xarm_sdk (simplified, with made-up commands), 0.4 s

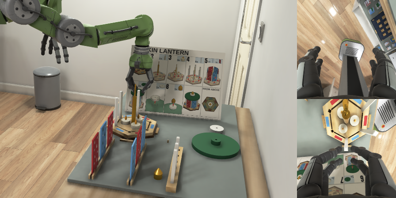R 601 -154 153, 0 0 -100, -78 63 0, 21, tips 18 -18 146, 18 18 146, -18 19 147, -18 -19 147. L 346 171 221, 0 0 -100, 20 -98 0, 126, tips 18 74 147, 18 -74 147, -18 -74 147, -18 74 147. Base. Camera -70 -1344 657, 48 79 -37, 87 -49 7
right.set_servo_cartesian([600.9, -154.3, 152.9, -179.8, 0.1, -128.9])
right.set_gripper_position(138)
right.move_thumb(18.0, -18.5, 146.1)
right.move_index(18.4, 18.0, 146.2)
right.move_middle(-18.4, 18.6, 146.7)
right.move_ring(-18.4, -18.7, 146.9)
left.set_servo_cartesian([345.8, 171.4, 221.3, 180.0, 0.0, 11.5])
left.set_gripper_position(850)
left.move_thumb(18.4, 74.0, 146.6)
left.move_index(18.4, -74.1, 146.5)
left.move_middle(-18.4, -74.1, 146.5)
left.move_ring(-18.4, 74.1, 146.5)
base.move(0.0, 0.0, 0.0)

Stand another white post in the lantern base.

right.set_servo_cartesian([601.4, -190.8, 187.5, -179.9, 0.1, -129.8])
right.set_gripper_position(141)
right.move_index(18.4, 18.2, 146.2)
right.move_middle(-18.4, 18.7, 146.7)
right.move_ring(-18.4, -18.6, 147.0)
left.set_servo_cartesian([345.6, 171.6, 221.4, 180.0, 0.0, 11.5])
base.move(0.1, 0.0, 0.0)
